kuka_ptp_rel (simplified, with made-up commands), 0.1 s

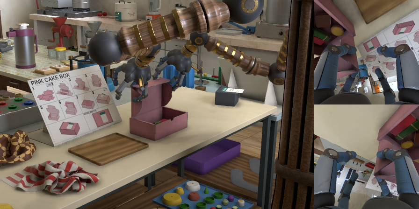R joints 53 34 -81 120 18 -86 -37, 717 -127 203, 61 12 -78, 11 97 24, 90, tips 0 -54 179, 54 0 179, 0 55 179, -55 0 179. L joints 51 74 -107 120 31 -70 5, 713 137 204, 61 -10 -78, -14 96 -24, 91, tips 0 55 179, 55 1 179, 0 -55 179, -55 0 179. Torso joints 444. Base. Camera -674 1507 734, 63 -72 -29, -75 -66 0

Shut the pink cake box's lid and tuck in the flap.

R: PTP_REL {A1 0.78, A2 0.33, A3 -1.45, A4 0.43, A5 1.03, A6 0.26, A7 -2.30}
R: GRIP(90.0)
L: PTP_REL {A1 -0.25, A2 0.58, A3 -1.03, A4 0.46, A5 0.09, A6 0.99, A7 -1.92}
